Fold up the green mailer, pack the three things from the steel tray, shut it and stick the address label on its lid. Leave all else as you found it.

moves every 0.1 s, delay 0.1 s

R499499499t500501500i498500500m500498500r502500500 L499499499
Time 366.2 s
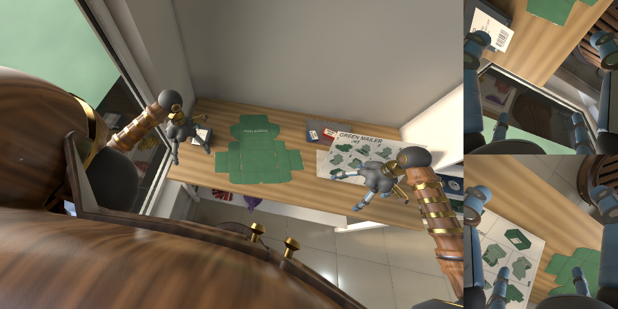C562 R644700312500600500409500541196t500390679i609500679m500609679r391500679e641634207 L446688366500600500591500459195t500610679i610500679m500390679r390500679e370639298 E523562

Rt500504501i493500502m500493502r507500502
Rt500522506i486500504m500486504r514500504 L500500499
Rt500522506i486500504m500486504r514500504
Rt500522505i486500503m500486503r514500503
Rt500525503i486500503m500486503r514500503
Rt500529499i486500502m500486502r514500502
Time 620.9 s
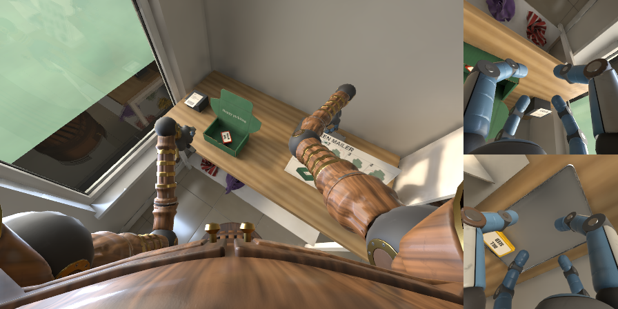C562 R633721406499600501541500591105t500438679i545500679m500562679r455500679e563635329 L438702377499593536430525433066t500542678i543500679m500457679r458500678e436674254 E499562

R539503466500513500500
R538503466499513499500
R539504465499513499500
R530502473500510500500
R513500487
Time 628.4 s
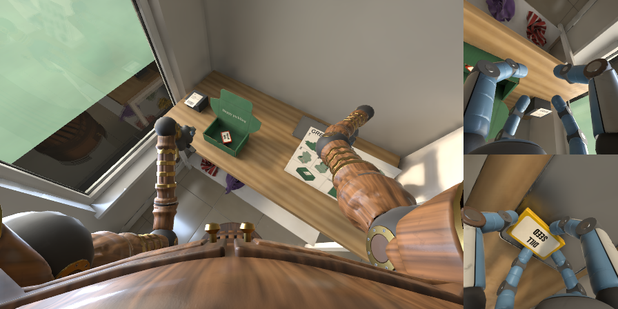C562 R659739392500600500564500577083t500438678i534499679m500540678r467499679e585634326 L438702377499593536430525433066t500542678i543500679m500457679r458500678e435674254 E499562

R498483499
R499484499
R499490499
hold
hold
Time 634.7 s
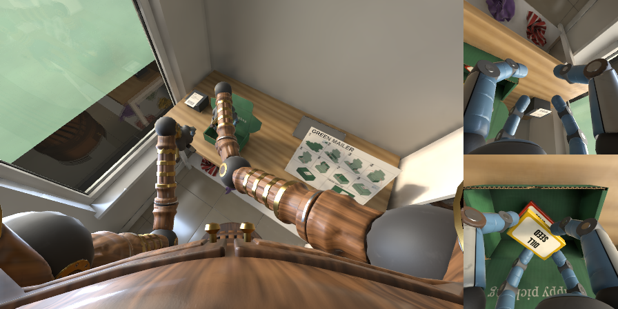C562 R491717410500600500481500598082t500440678i535501679m500542678r467501679e502638306 L438702377500593536430525433066t500542678i543500679m500457679r458500678e437674254 E499562

R502502498
R504518498
R505531498
R504526499
R502513499500501501500
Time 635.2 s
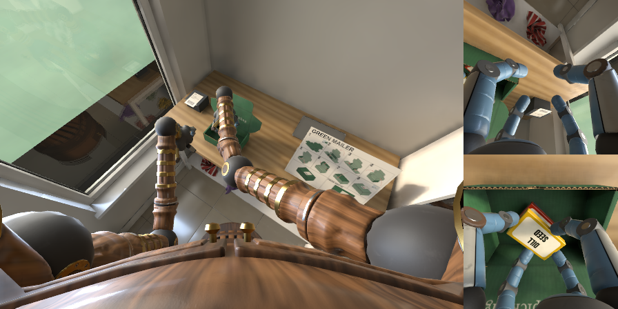C562 R492725410500600500481500598082t500440678i535501679m500542678r467501679e505639307 L438702377500593536430525433066t500542678i543500679m500457679r458500678e437674255 E499562

R501506498
R501505498t500523493i469503485
R501506498
R501506499
hold
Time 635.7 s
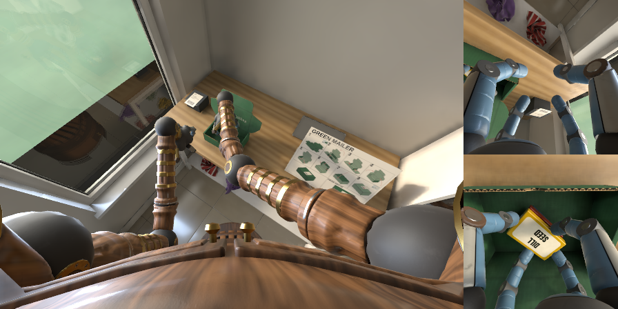C562 R492731410500600500482500598082t500440677i535501679m500542679r467501679e506639308 L438702377500593536430525433066t500542678i543500679m500457679r458500678e437674255 E499562

R501500499
hold
hold
hold
hold
R502498499
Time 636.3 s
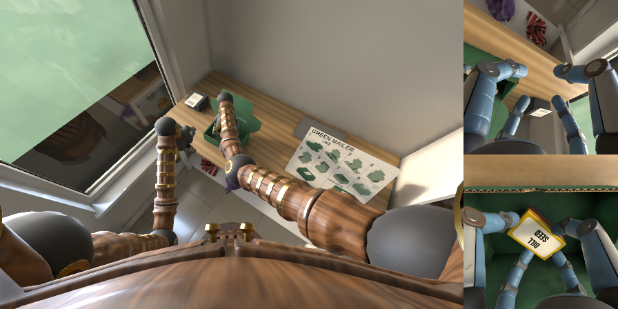C562 R492732410500600500482500598082t500441677i535501679m500543679r467502679e507639308 L438702377500593536430525433066t500542678i543500679m500457679r458500678e437674255 E499562

Ri469502484r529503485
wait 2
Rt500484500i506500499m500508500r494500499
Rt500480500m500507500
Rt500478500m500507499
Rt500491500i507500500m500506500r493500500
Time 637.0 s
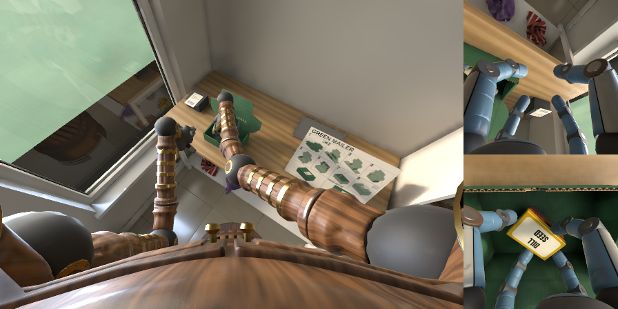C562 R492732410500600500482500598096t500430677i537501678m500546678r464502678e507639308 L438702377500593536430525433066t500542678i543500679m500457679r458500678e437674254 E499562

Rt500503501i507499501m500502500r493499501
Rt500508501i504499501m500500501
Rr497499501
hold
Rt500501501
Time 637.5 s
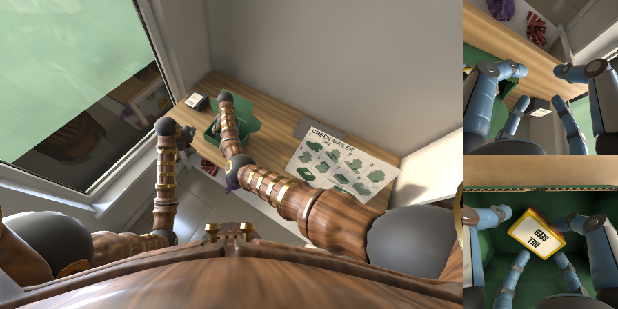C562 R492732410500600500482500598103t500427678i545501679m500550679r456501679e507639308 L438702377500593536430525433066t500542678i543500679m500457679r458500678e437674255 E499562

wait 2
R501477498
R503456497500499500500
R510454490502497499500
R518463481504496498500
R526472472506494497500
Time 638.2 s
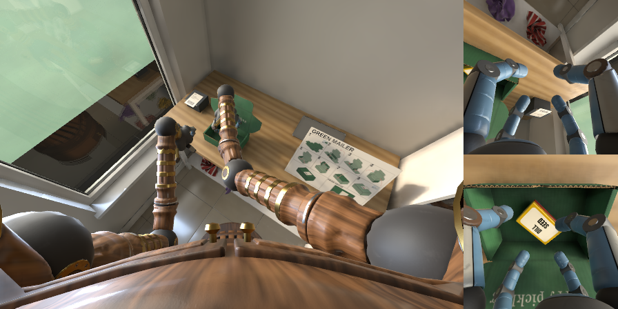C562 R494718408500600502480498598102t500428679i545500679m500550679r455501679e504642302 L438702377500593536430525433066t500542678i543500679m500457679r458500678e437674254 E499562

R533478467507492497500e513531458
R536481465508492497500
R536482465507492497500
R536482466507491496500
R537481468508491496500
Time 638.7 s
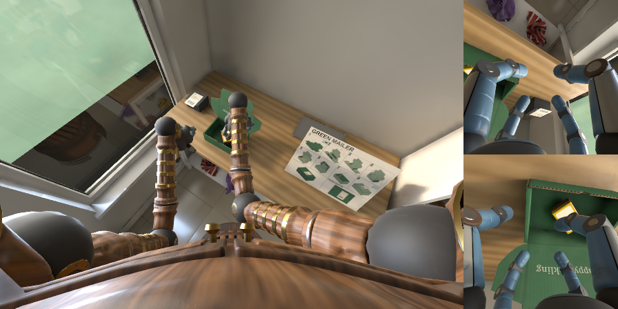C562 R511704392504598517466485593102t500428679i545500679m500550679r455501679e514660278 L438701377500593536430525433066t500542678i543500679m500457679r458500678e437674255 E499562

R539478472509491497500
R540475477509490497500
R541472483509489496500
R541470489510489496500
R540469494511489496500
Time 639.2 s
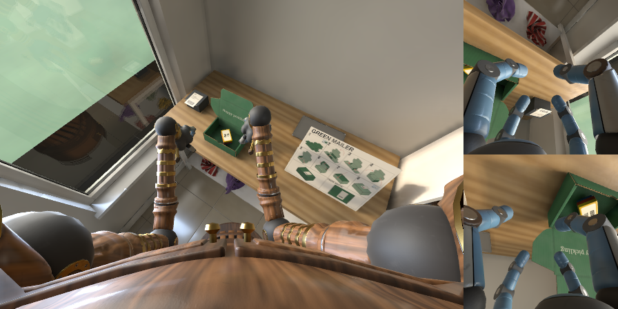C562 R531691379506593536448472581102t500428679i545500679m500550679r455501679e541672261 L438701378500593536430525433066t500542678i543500679m500457679r458500678e436674255 E499562

R538469498510490497500
R524479499506493498500
R509492500
hold
R499500499
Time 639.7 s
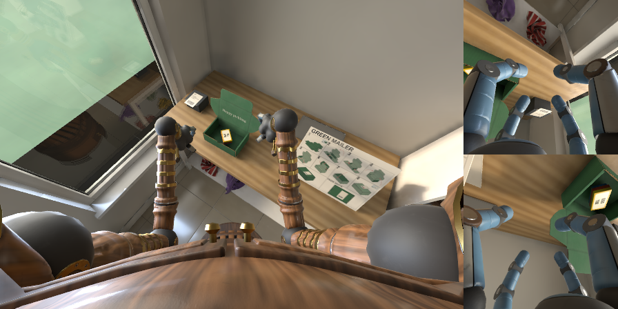C562 R546679378504587549435465568102t500428679i545500679m500550679r455501679e554673256 L438701378499593536430525433066t500542678i543500679m500457679r458500678e436674256 E499562

hold
R500495498e501495500 L500494499e500495501
R501487498501500500500e500487500 L501487499e500487501
R501479499e497481501 L501480499e501481502
R499476499e493479503 L500476498e501479503
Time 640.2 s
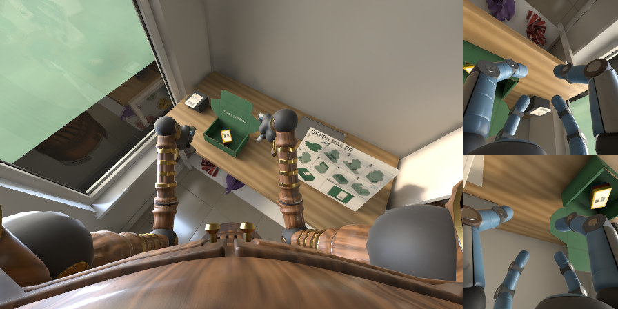C562 R546678378505587550436465568102t500428679i545500679m500550679r455501679e555673256 L438701378499593536430525433066t500542678i543500679m500457679r458500678e436674255 E499562

R500475499e492479503 L499474499e501479504
R500478499e495480502 L500478499e501480503
R501484499e502480500 L500484499e500480500
R501493498e505486498 L500492499e500486499
Re502495499
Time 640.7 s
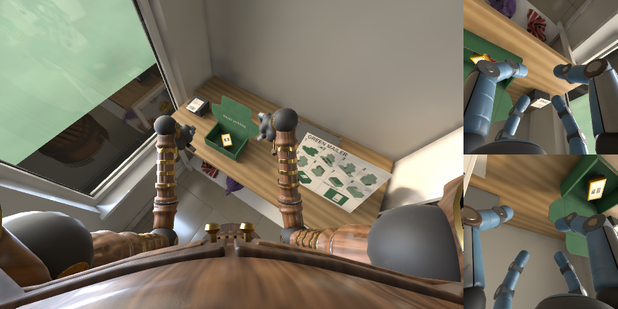C562 R546678378505587550436465568102t500428679i545500679m500550679r455501679e554673256 L438701378499593536430525433066t500542678i543500679m500457679r458500678e437674256 E499562

hold
L501499499
hold
hold
B500504497
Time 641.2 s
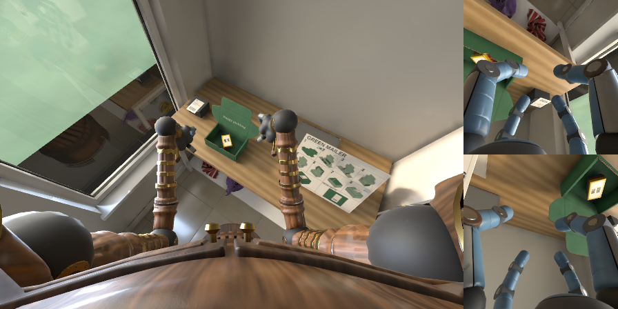C562 R546679378505587550436465568102t500428679i545500679m500550679r455501679e556674256 L438702378499593536430525433066t500542678i543500679m500457679r458500678e436674255 E499562

B501511491
B502519484
B503527478
B504534473
B505541468
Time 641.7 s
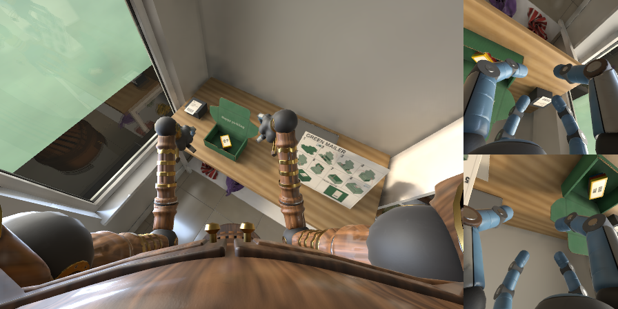C562 R545679378504587550436464568102t500428679i545500679m500550679r455501679e554673256 L437701378499593536430525433066t500542678i543500679m500457679r458500678e435674255 E499562

R498499499 B506547462
B507551457
B507555454
B508559452
B509561450
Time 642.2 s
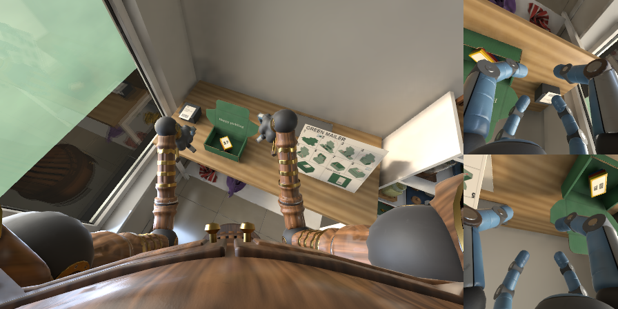C562 R546679378505587550436464568102t500428679i545500679m500550679r455501679e555673256 L438702378499593536430525433066t500542678i543500679m500457679r458500678e436674256 E499562

B509562449
B508563449
B508562450
B508559451
B508556454
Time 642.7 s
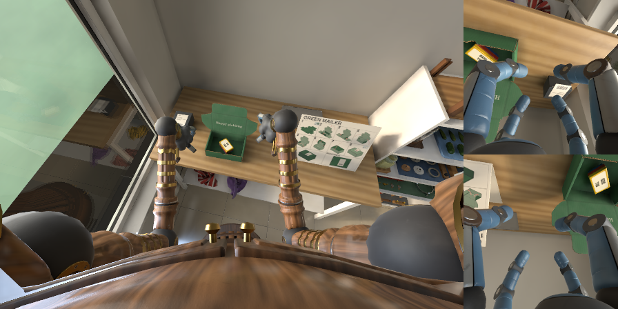C562 R546679378505587550436465568102t500428679i545500679m500550679r455501679e556674256 L438702378499593536430525433066t500542678i543500679m500457679r458500678e437674256 E499562

B507552457
B506547461
B505541466
B504535472
B503528478
